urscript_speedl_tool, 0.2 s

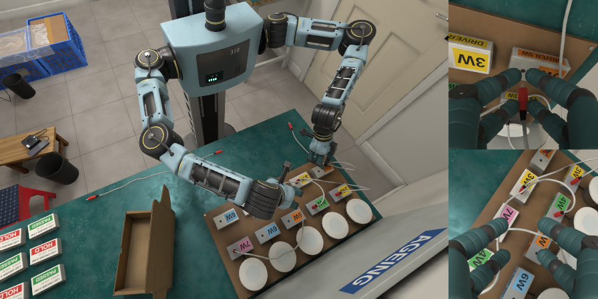R 197 625 189, 48 81 33, 80 -26 -53, 27, tips 19 -22 131, 19 22 131, -19 23 131, -19 -22 131. L 382 731 336, 25 92 -29, 75 0 66, 3, tips 19 9 131, 19 -9 131, -19 -11 132, -19 11 132. Base. Camera 816, 2 88 47, 100 -2 0

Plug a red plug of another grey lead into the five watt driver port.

speedl(in_tool([0.000, 0.000, 0.000, 0.00, 0.00, 0.00]), a=5) # right
rq_move(193) # right
set_thumb([0.000, 0.000, 0.000]) # right
set_index([0.000, 0.000, 0.000]) # right
set_middle([0.000, 0.000, 0.000]) # right
set_ring([0.000, 0.000, 0.000]) # right
speedl(in_tool([0.024, 0.001, 0.053, 0.00, 0.00, 0.00]), a=5) # left
rq_move(250) # left
set_thumb([0.000, 0.000, 0.000]) # left
set_index([0.000, 0.000, 0.000]) # left
set_middle([0.000, 0.003, -0.005]) # left
set_ring([0.000, -0.005, 0.000]) # left
set_base([0.000, 0.000, 0.00])
